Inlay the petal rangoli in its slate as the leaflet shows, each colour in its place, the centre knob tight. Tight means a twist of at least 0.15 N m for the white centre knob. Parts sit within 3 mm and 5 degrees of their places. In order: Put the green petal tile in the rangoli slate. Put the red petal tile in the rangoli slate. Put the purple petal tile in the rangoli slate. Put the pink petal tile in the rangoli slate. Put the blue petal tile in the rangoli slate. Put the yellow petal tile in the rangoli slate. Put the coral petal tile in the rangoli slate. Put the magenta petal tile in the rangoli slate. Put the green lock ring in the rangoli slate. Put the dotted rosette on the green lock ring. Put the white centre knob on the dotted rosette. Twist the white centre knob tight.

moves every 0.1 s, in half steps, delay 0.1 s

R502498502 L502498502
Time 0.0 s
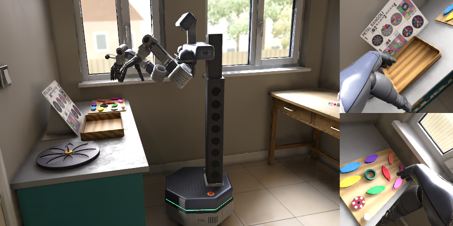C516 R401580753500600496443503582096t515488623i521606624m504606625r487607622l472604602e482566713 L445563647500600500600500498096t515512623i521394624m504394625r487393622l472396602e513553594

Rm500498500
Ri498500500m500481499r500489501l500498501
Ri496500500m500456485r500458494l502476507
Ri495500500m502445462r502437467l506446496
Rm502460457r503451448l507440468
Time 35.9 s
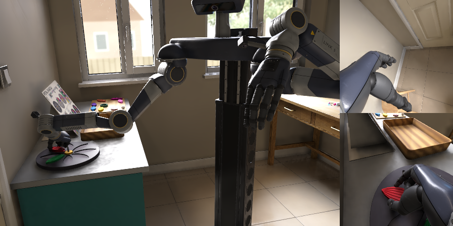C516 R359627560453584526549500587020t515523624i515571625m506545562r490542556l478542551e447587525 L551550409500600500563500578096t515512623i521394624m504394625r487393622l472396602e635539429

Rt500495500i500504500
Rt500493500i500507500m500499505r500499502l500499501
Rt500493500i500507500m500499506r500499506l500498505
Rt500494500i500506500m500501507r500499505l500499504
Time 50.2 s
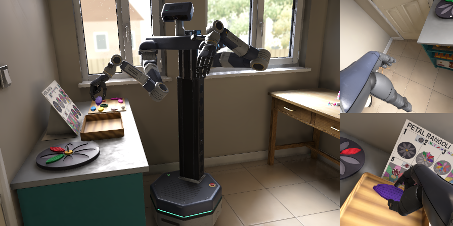C516 R399585630503597476401500487020t514523624i515570625m507545563r490543555l478541551e482584654 L539550584500600500548500588096t515512623i521394624m504394625r487393622l472396602e618539618

B518531478
B524541471
B529546466
B530547465
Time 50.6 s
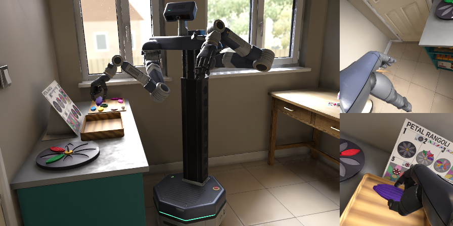C516 R402585625502597476400500494020t514523624i515570625m507545563r490543555l478541551e487584641 L539550569500600500554500584096t515512623i521394624m504394625r487393622l472396602e620539594

B527543468
B521536474
B514525482
B507512491
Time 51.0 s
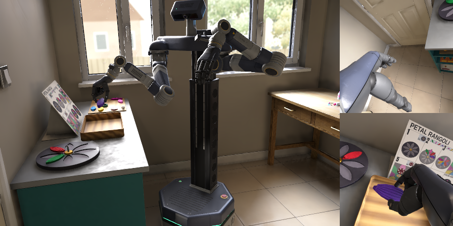C516 R405585617499597477400500503020t514523624i515570625m507545563r490543555l478541551e491584627 L536550549500600501562500579096t515512623i521394624m504394625r487393622l472396602e620539570

hold
hold
hold
hold
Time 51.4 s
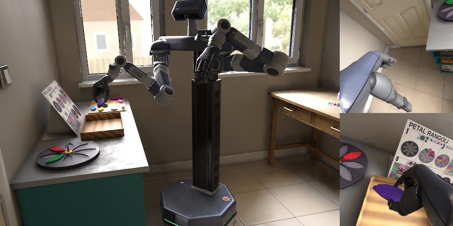C516 R405585618499597476400500504020t514523624i515570625m507545563r490543555l478541551e491584627 L535549549500600500562500578096t515512623i521394624m504394625r487393622l472396602e619539569

hold
hold
hold
hold
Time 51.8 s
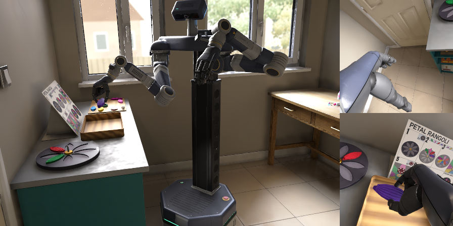C516 R405585617499597476400500504020t514523624i515570625m507545563r490543555l478541551e491584627 L536550547500600500562500578096t515512623i521394624m504394625r487393622l472396602e620539569

hold
R493506493500498500500
R485514478500496500500
R470526457500492500500
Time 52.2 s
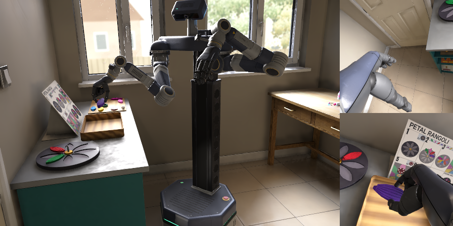C516 R404586616499597476400500503020t514523624i515570625m507545563r490543555l478541551e491585627 L536550548500600500562500578096t515512623i521394624m504394625r487393622l472396602e620539569

R456540439500488500500t502515497
R446550424500484500500
R441556417500482500500
R438558413500482500500e459488493
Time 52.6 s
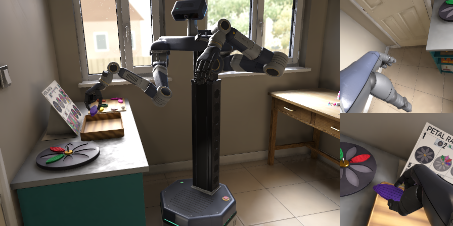C516 R394596601502597478400501493020t515523624i515570625m507545563r490543555l478541551e484585627 L536550548500600500562500578096t515512623i521394624m504394625r487393622l472396602e620539569

R440560411500482502500e453484492
R440562413498482502500e445484495
R441562415498484502500
R446560424498486502500
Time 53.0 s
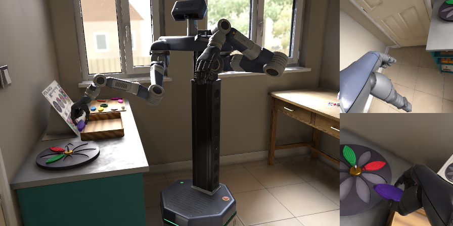C516 R381609582506598479402501479020t515523624i515570625m507545563r490543555l478541551e472581626 L536550548500600500562500578096t515512623i521394624m504394625r487393622l472396602e620539569

R456554437498488502500
R471542459498492502500
R485526478498496502500
R493512493
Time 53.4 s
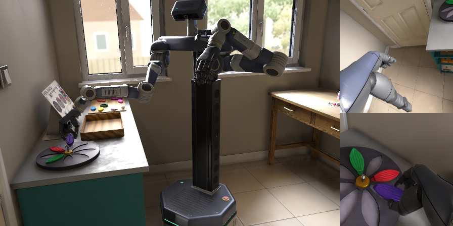C516 R373621569507598480404501471020t515523624i515570625m507545563r490543555l478541551e462578627 L536550548500600500562500578096t515512623i521394624m504394625r487393622l472396602e620539569

R498502500
hold
hold
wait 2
R500496502
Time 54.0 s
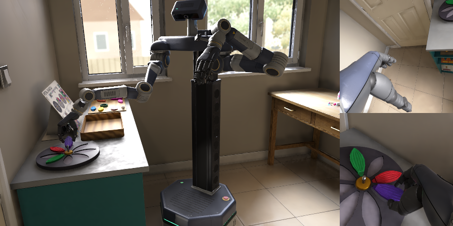C516 R372622569506598479404500471020t515523624i515570625m507545563r490543555l478541551e462578627 L536550548500600500562500578096t515512623i521394624m504394625r487393622l472396602e620539569

hold
hold
hold
R501508504
R501514504498500498500
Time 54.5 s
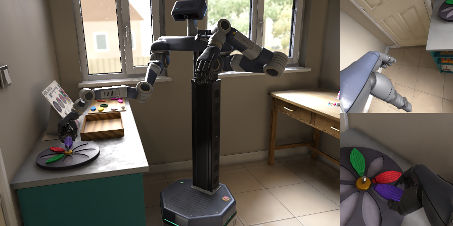C516 R372622569506598479404500471020t515523624i515570625m507545563r490543555l478541551e462578627 L536550548500600500562500578096t515512623i521394624m504394625r487393622l472396602e620539569

R501514504
R501510504
R502506500
R503500496
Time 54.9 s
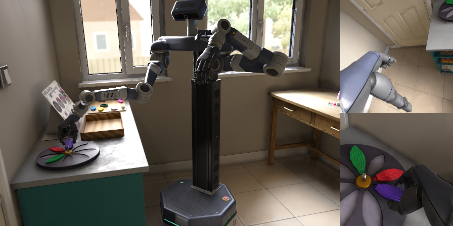C516 R373625568507597478404501471020t515523624i515570625m507545563r490543555l478541551e461579628 L536550548500600500562500578096t515512623i521394624m504394625r487393622l472396602e620539569

R503498496498498500500
R502502498496498499500
R500508502490500497500
R501512504483500494500
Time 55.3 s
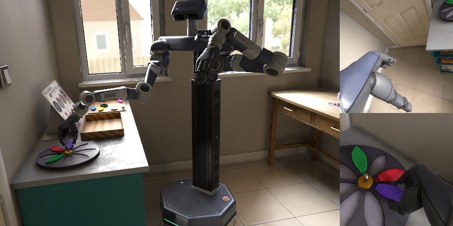C516 R373625568508596475404500471020t514523624i514570625m507545563r490543555l478541551e461579628 L536550548500600500562500578096t515512623i521394624m504394625r487393622l472396602e620539569

R501512506481500494500
R501508506481500494500t502511498i502489497
R501504504t501504499i501496499
R500502502496500499500t500499500i500501500
